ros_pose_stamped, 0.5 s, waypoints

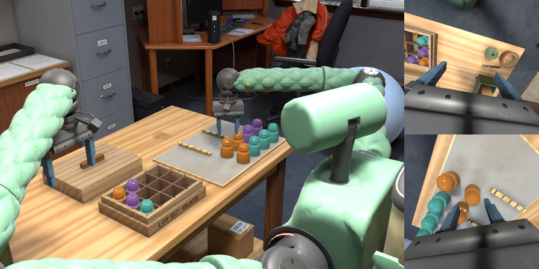R 660 -492 114, 0 0 -100, 73 68 0, 56. L 610 276 326, 0 0 -100, 0 100 0, 110. Base. Camera -214 875 883, 53 -73 -43, -81 -58 -2
right_pose: {position: {x: 0.6603, y: -0.4916, z: 0.1141}, orientation: {x: 0.400, y: 0.916, z: 0.000, w: 0.001}}
right_gripper: {position: 0.0559}
left_pose: {position: {x: 0.6101, y: 0.2758, z: 0.3261}, orientation: {x: 0.000, y: -1.000, z: -0.001, w: 0.001}}
left_gripper: {position: 0.1100}
base: {forward: 0.0000, left: 0.0000, turn_left: 0.000}

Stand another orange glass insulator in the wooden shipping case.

right_pose: {position: {x: 0.6602, y: -0.4884, z: 0.1147}, orientation: {x: 0.401, y: 0.916, z: -0.001, w: 0.002}}
left_pose: {position: {x: 0.6102, y: 0.2758, z: 0.3260}, orientation: {x: 0.000, y: -1.000, z: -0.001, w: 0.001}}
